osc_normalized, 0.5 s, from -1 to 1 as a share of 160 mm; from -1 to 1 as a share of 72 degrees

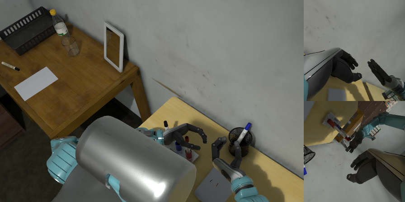R 458 -32 965, 96 29 0, -29 96 -1, 24, tips 15 27 125, 21 66 125, 4 66 125. L 429 64 920, -5 -100 0, -100 5 0, 23, tips 15 -27 124, 21 -66 125, 4 -66 125. Base. Camera 1 -228 1836, 42 47 -78, 60 -79 -16

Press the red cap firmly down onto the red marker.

[0.000, 0.000, 0.000, 0.000, 0.000, 0.000, 0.50, 0.000, 0.000, 0.000, 0.000, 0.000, 0.000, 0.000, 0.000, 0.000, -0.004, -0.105, -0.135, 0.001, 0.001, -0.002, 0.52, 0.000, 0.000, 0.000, 0.000, 0.000, 0.000, 0.000, 0.000, 0.000, 0.000, 0.000, 0.000]
